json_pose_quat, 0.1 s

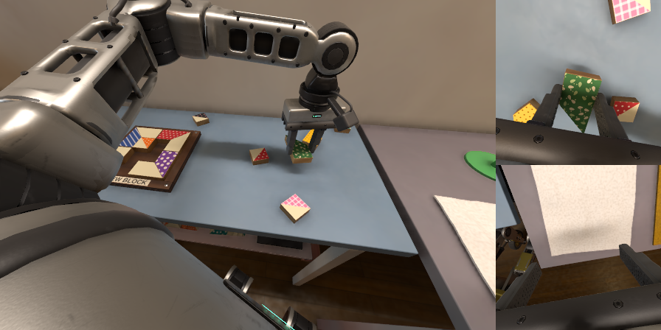R 390 -380 223, -1 0 -100, 44 -90 0, 110. L 438 92 70, 1 0 -100, -59 81 -1, 45. Base. Head 32 48. Camera 107 42 350, 57 35 -74, 53 -85 0
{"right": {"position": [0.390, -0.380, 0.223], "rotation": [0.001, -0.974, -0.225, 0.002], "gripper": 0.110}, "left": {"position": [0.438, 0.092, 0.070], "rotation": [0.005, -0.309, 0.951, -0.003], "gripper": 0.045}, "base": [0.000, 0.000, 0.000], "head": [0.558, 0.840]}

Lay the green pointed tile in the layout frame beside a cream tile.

{"right": {"rotation": [0.000, -0.974, -0.225, 0.002]}, "left": {"position": [0.402, 0.152, 0.069], "rotation": [0.000, -0.409, 0.913, 0.001], "gripper": 0.035}}
